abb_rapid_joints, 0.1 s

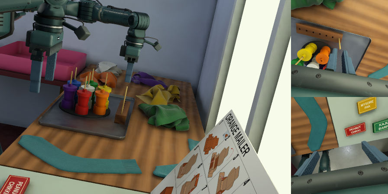R joints 93 79 -76 113 -83 105 -145, 378 -381 1033, 0 0 -100, 0 -100 0, 110. L joints 89 22 -86 70 88 -94 49, 557 115 959, -1 -1 -100, 1 -100 1, 14. Torso joints 377. Base. Camera 610 -1282 1292, 2 96 -27, 98 3 18
T_ROB_R: MoveAbsJ [92.9,78.8,-76.4,112.5,-83.0,105.0,-145.2], vmax, fine, tool0;
T_ROB_R: g_MoveTo 110.0;
T_ROB_L: MoveAbsJ [89.1,22.1,-85.5,70.4,88.5,-93.7,48.9], vmax, fine, tool0;
T_ROB_L: g_MoveTo 13.5;
Set_torso [377.2];
Set_base [0.0,0.0,0.0];

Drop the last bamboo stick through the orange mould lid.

T_ROB_L: MoveAbsJ [88.7,21.9,-85.6,70.2,88.1,-93.1,48.9], vmax, fine, tool0;
Set_base [0.2,0.0,0.0];
